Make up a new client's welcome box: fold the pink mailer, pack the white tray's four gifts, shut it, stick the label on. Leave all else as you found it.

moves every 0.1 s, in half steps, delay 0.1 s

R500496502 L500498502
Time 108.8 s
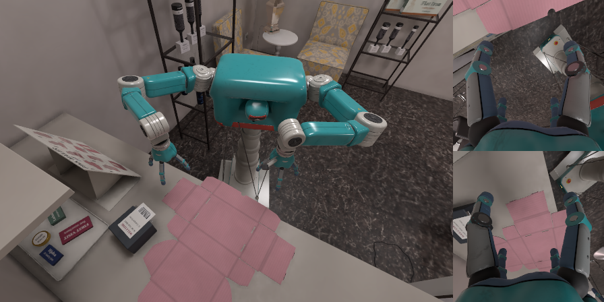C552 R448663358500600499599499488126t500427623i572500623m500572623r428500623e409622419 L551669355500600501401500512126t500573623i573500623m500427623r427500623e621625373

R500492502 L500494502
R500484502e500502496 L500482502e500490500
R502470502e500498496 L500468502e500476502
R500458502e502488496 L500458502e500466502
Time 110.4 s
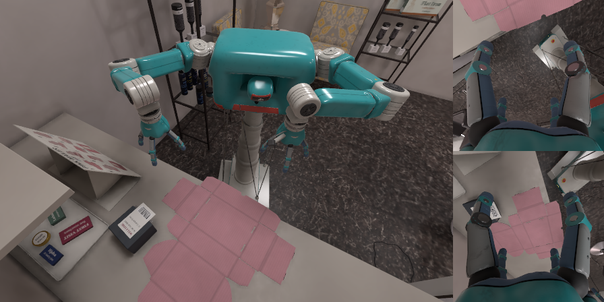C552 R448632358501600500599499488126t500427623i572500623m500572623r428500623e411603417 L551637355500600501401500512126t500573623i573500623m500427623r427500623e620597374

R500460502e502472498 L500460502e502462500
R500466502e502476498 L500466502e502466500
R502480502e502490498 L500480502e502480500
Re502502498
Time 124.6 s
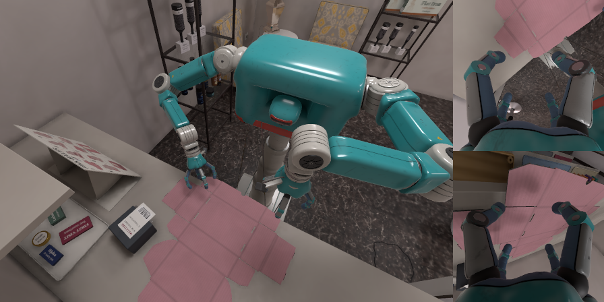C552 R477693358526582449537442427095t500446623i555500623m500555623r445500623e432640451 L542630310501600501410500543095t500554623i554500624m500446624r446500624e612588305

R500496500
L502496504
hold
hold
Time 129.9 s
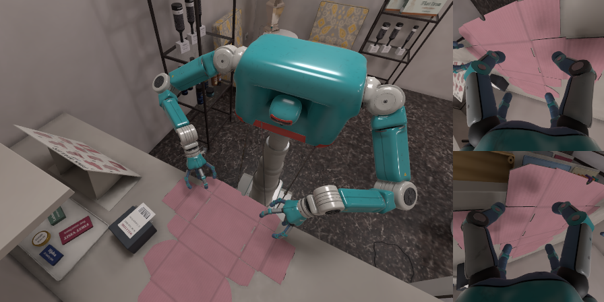C552 R477693358526582449537443427095t500446623i555500623m500555623r445500623e432640451 L545682314443582503582557495095t500554623i554500624m500446624r446500624e643656328

Re521536512
Re532550515
R503498501e538554515
Re545556514
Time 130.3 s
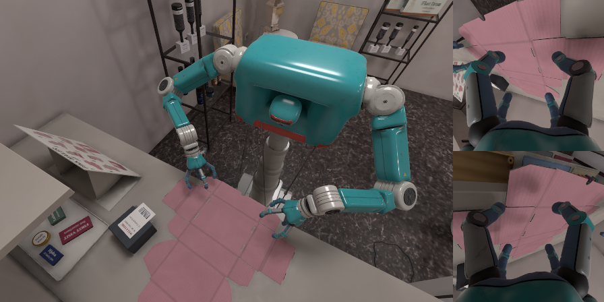C552 R476693358526582449537443427095t500446623i555500623m500555623r445500623e436646454 L545682314443582503582557495095t500554623i554500624m500446624r446500624e643657328

Re546554511
hold
Re512514501
R500496500
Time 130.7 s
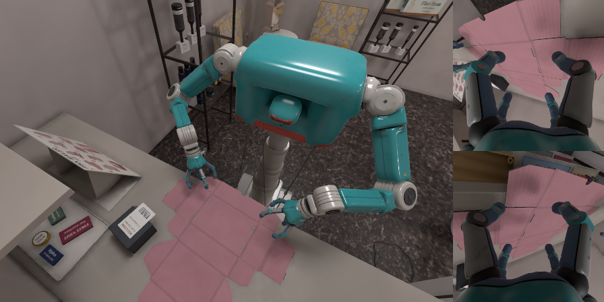C552 R477693358526582449537443427095t500446623i555500623m500555623r445500623e444656456 L545682314443582503582557495095t500554623i554500624m500446624r446500624e643656328

hold
hold
R499512498 L503516501
R496526495 L503538501
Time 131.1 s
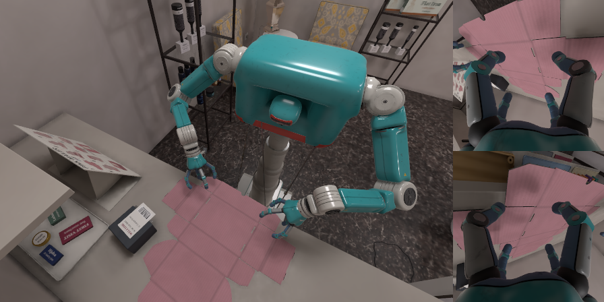C552 R476694358526582449537443427095t500446623i555500623m500555623r445500623e445657456 L545682314443582503582557495095t500554623i554500624m500446624r446500624e643657328

R496526497 L503548501
R498520501500498500500 L503550501502498499500
R501510502 L502550499
L502546499
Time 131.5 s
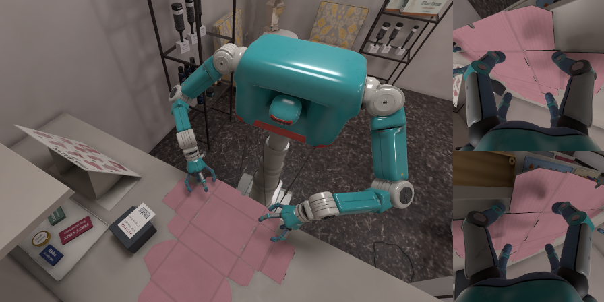C552 R476699358526582449538443427095t500446623i555500623m500555623r445500623e446658456 L545693314443582503582557496095t500554623i554500624m500446624r446500624e644660331

L501536502
Rt500498500 L501524502
L500510500
L500502500
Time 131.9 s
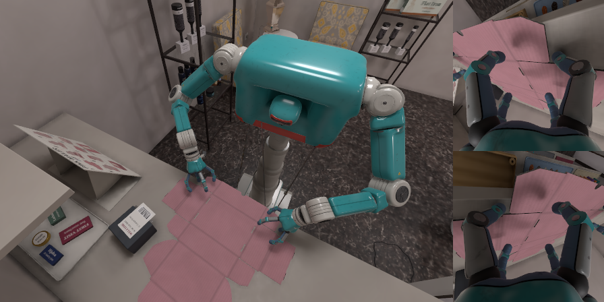C552 R476699358526582449538443427094t500447623i555500623m500555623r445500623e446658456 L546700314443582503582557496095t500554623i554500624m500446624r446500624e645662334

Rt500497500
hold
hold
R509502496 L492500506t500502501
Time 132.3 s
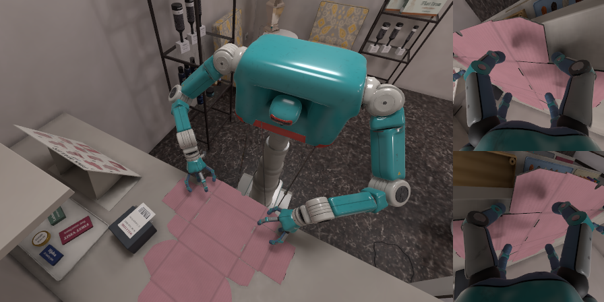C552 R476699358526582449538443427095t500446623i555500623m500555623r445500623e446658456 L546701314443582503582557496094t500553623i554500624m500446624r446500624e644662334

R517502489 L483502511
R521502488t500497500 L480502514t500502500
R522502485 L486502512
R523502480499498498500 L499502503501498502500t500503500
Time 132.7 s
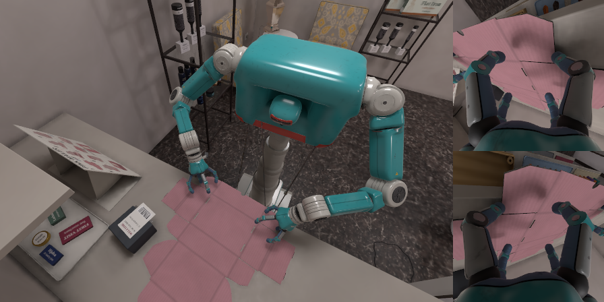C552 R479699356525582449538443427096t500445623i555500623m500555623r445500623e447659453 L543700315444583503582556496095t500554623i554500624m500446624r446500624e642662334

R530504470498496496500 L517504494502496504500t500501500
R540506458497494495500t500504501 L538504482502492504500
R545508447497492495500t500507501 L548504474501490502500
R542508450497492495500t500509501 L544504476501490502500
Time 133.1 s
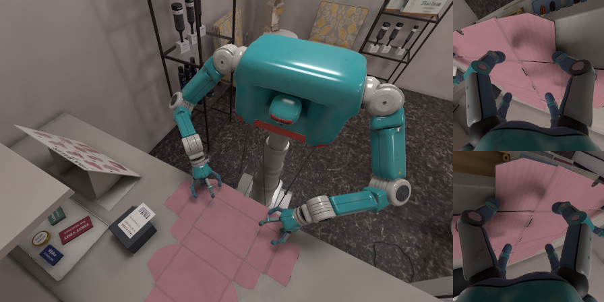C552 R484698349527583451542445428103t500438622i555500623m500555623r445500623e448661446 L548700313443582500582557499095t500554623i554500624m500446624r446500624e646662334

R534506461496494495500t500510502 L534502483503492501500
R524496477t500511502 L516494492
R514486488t500512502 L502484499
R512474492496500495500t500512502 L494474505
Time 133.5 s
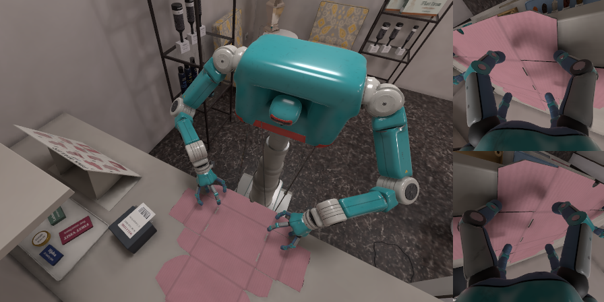C552 R489698343529583453544445429100t500441623i555500623m500555623r445500623e450662437 L554700309444583498583556503100t500559623i554500624m500446624r446500624e652660335

R511466495t500511501 L491466509500500504500t500494501
R515464495t500511501 L487462511t500491502
R521462492t500511500 L483462511t500488502
R523464489t500512500 L479466512t500486502
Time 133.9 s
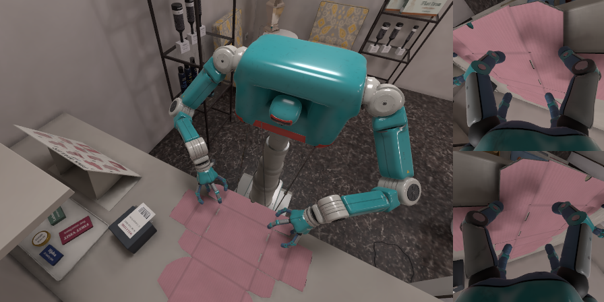C552 R490692342529583452544444430098t500443623i555500623m500555623r445500623e449661435 L553694310444583498583556502105t500564622i554500624m500446624r446500624e651659333

R520470490 L481470511t500484502
R503482501496500493500t500513500 L499480503t500482502
R479498512495500494500 L520496490502498508500t500481501
R468522520 L532520484t500486500
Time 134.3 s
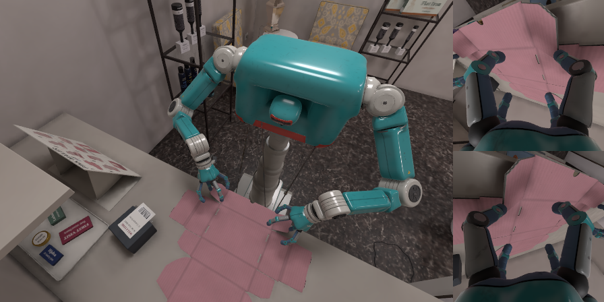C552 R491687342531582452544443431089t500452623i555500623m500555623r445500623e448660432 L552689310443582498582557502093t500553624i554500624m500446624r446500624e650658331

R469538519t500495500 L535538485t500501500
R484546512t500491500 L520546490501500502500t500508500e514514524
R495544504 L504544498t500509500
R500528500t500495500 L498528501
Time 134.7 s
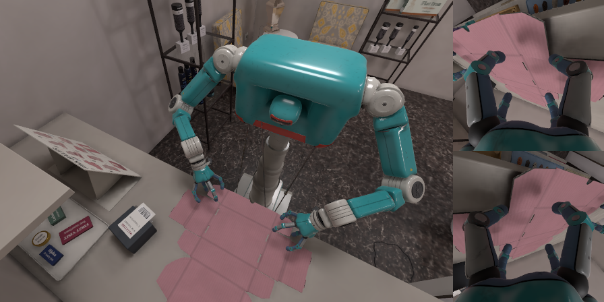C552 R486696345531581451543442431092t500449623i555500623m500555623r445500623e448660440 L558698307441581498581559503092t500551624i554500624m500446624r446500624e656659335

hold
hold
hold
hold
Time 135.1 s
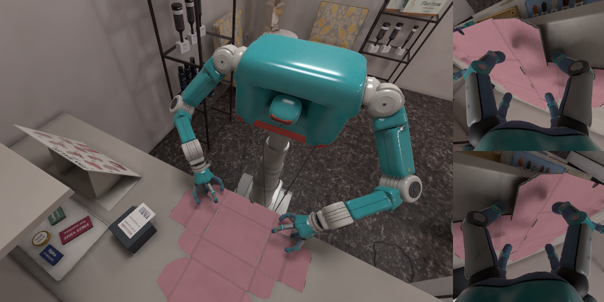C552 R486698345531581451543442431096t500445623i555500623m500555623r445500623e449661441 L557700307441581498581559503095t500554624i554500624m500446624r446500624e655660337

hold
R503496501 Lt500502499
R503494501
hold
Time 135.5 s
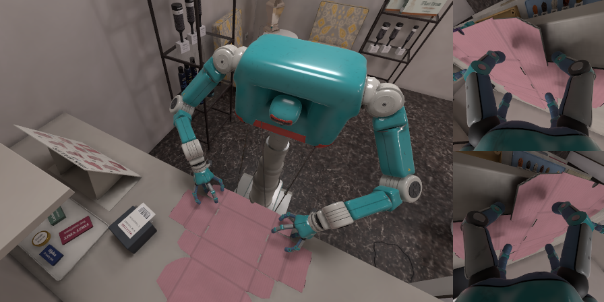C552 R486698345531581451543442431096t500445623i555500623m500555623r445500623e449661441 L557700307441581498581559503095t500554623i554500624m500446624r446500624e655660337

hold
hold
R513496494e512510492 L487496511
R526496485 L473494518500498500500
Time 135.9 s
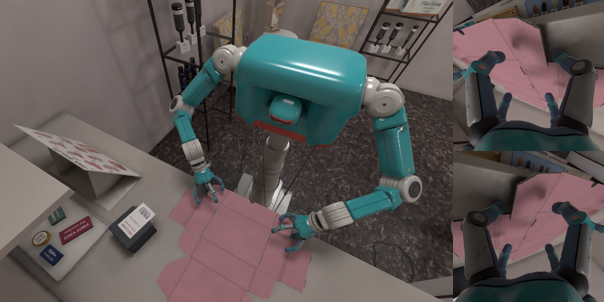C552 R486698345531581451543442431096t500445623i555500623m500555623r445500623e449661440 L557700307441581498581559503096t500555623i554500624m500446624r446500624e655660337

R533494481499498498500 L468490520t500499501
R533492481 L468488520499498503500
R532484484495498498500t500501500 L470482521501498506500
R530478488491500495500 L475476517500500509500t500498500
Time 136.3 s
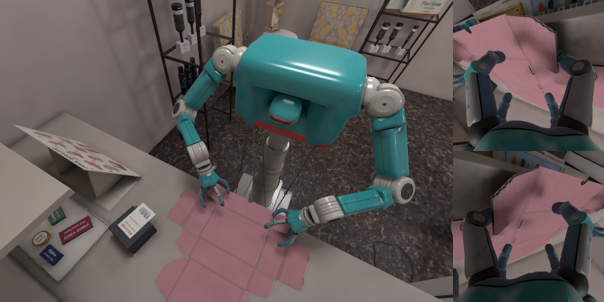C552 R493697340532580450543441432096t500445623i555500623m500555623r445500623e452664436 L550698312440580497580560504097t500556623i554500624m500446624r446500624e650662337

R527472491488500493500 L478470515498500514500
R525468492483500488500 L481468516499500521500t500498500
R530470494473500482500 L481472520499500534500
R536476496464500476500t500502500 L478478524498500546500
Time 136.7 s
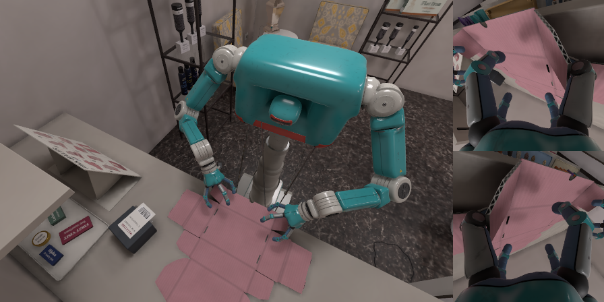C552 R499691338538572442539431439097t500444623i555500623m500555623r445500623e454665436 L545692315431572497572569503096t500555623i554500624m500446624r446500624e650664338

R539492494464500477500 L474492528498500541500
R539506490471502481500t500505501 L468506527498500532500
R534520488483500488500t500506501 L469520519501500520500t500494501
R532520489t500512502 L471520519t500488502
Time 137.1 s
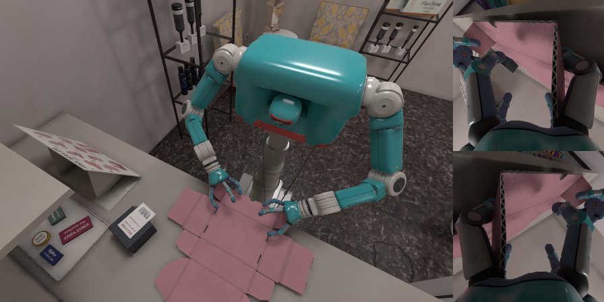C552 R505691337545553428529415456106t500435621i555500623m500555623r445500623e460670444 L541692319415553495553585501106t500565621i554500624m500446624r446500624e653668347

R526510489t500517503 L476512519t500483503
R521496492t500521504 L481498516t500479503
R512476497t500521503 L489476510t500478503
R503450501497502495500t500522503 L497450504504498505500t500477502
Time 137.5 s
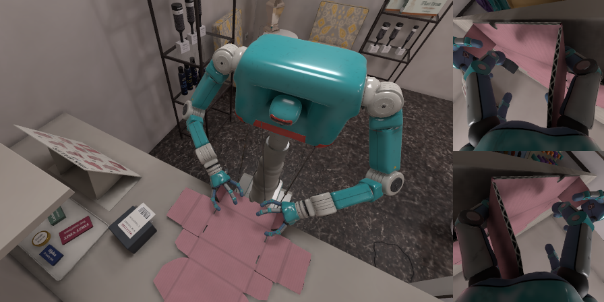C552 R506693336546553429530415456104t500437621i555500623m500555623r445500623e461671444 L540695319415553496553585501105t500564621i554500624m500446624r446500624e652669348

R483432506507502501500t500522502 L515432490504498494500t500478502
R459428507517504507500t500521501 L530428474505498482500t500481501
R434448483522504514500t500504500i494500500m500494500r506500500 L525448441504498476500
R421472456522502514500t500492499i500500499m500500499r500500499e457454434 L510472411503500474500t500496500e469454428
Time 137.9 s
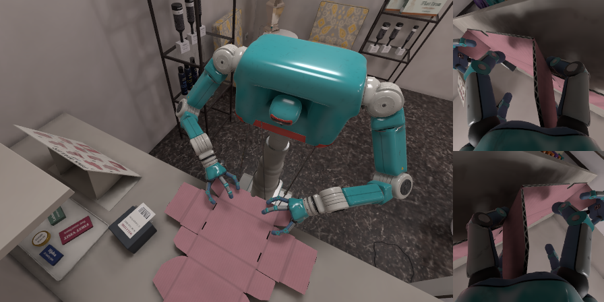C552 R500680337543560433533420449084t500457624i554500623m500554623r446500623e455667441 L544682315420560496560580502083t500542624i554500624m500446624r446500624e654665342

R418492433519500511500t500489499i501500500m500501500r499500500e470458426 L491492395502500477500t500508500
R425504425515500508500 L480502396502500481500t500512500
R426506422513500509500t500497500 L477506398501500484500t500512499
R428506422512500510500 L477506398499500485500t500509499
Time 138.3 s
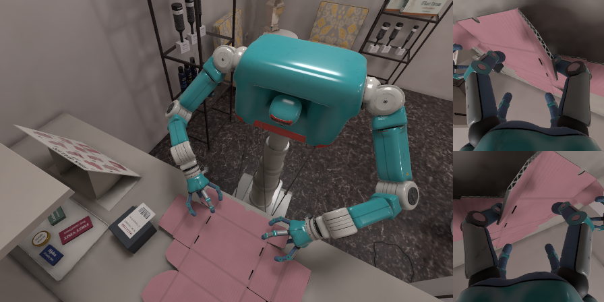C552 R483679323538572442538431439095t500446623i554500623m500554623r446500623e448657426 L542681293431572498572569504091t500550624i554500624m500446624r446500624e645656328

R427508420512502510500 L474508397499498485500t500504499
R429510423513502509500 L477510398499498485500
R437518431511500508500 L479518408500500487500
R444528441508500507500 L482530422501500488500t500499500
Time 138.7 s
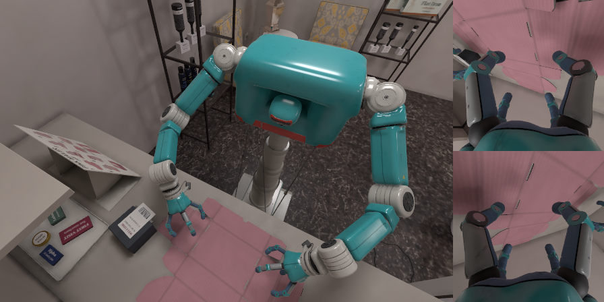C552 R468682306533579449543439433096t500445623i555500623m500555623r445500623e448648408 L537684271439579498579561504096t500555623i554500624m500446624r446500624e629646318

R465542466506502504500 L491542453
R487546491 L498546483498498496500
R499530503 L504530498
R502508504 L502510504
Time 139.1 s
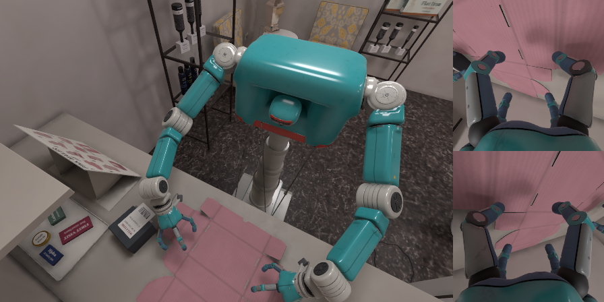C552 R462691300532582452544442431096t500445623i555500623m500555623r445500623e453644398 L535693263443582498582557504095t500555623i554500624m500446624r446500624e616642316

R501500502
L501498502
R503498505 L504496505
R511496519 L512498521500502500500
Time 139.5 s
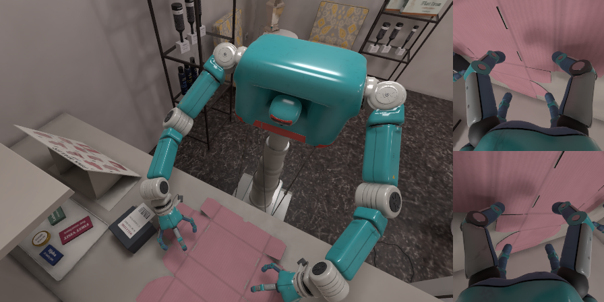C552 R462692300532582452544442431096t500445623i555500623m500555623r445500623e453644398 L535694263443582497582557504095t500555623i554500624m500446624r446500624e616642316

R520498537498502501500 L520500541501504502500
R532500556498504501500 L532500565501504502500
R541500571500506500500 L542502582499506503500
R546500580499506498500 L544504590499508503500
